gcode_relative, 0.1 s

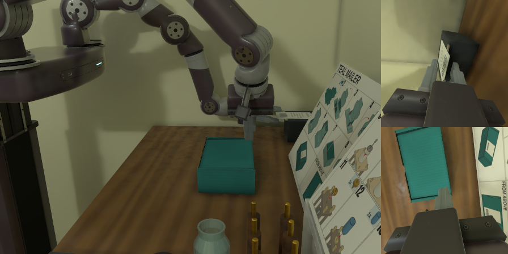R 571 -93 951, -1 41 -91, 100 2 0, 0. L 662 294 880, 99 1 -17, -17 1 -99, 30. Base. Camera 565 -874 1225, -16 94 -31, 99 15 -4

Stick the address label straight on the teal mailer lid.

T2 G91 G1 X0.4 Y-0.6 Z-0.3 A0.0 B0.0 C0.0 S0.0
